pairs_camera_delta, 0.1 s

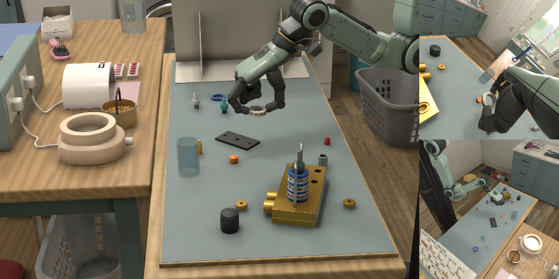R 110 -62 1632, 3 89 45, -98 10 -14, 22, tips 22 28 129, 23 84 130, 8 54 76, -14 52 67. Base. Camera 808, -3 -90 -44

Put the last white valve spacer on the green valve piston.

position x=+12 y=+12 z=-49 rotation rx=-0.5 ry=-0.5 rz=-0.4 grip=-15 thumb thumb_x=+0 thumb_y=+5 thumb_z=-2 index index_x=+1 index_y=-6 index_z=-2 middle middle_x=+0 middle_y=-1 middle_z=+1 ring ring_x=+0 ring_y=+0 ring_z=+0 | base forward=+0 left=+0 turn_left=+0.0
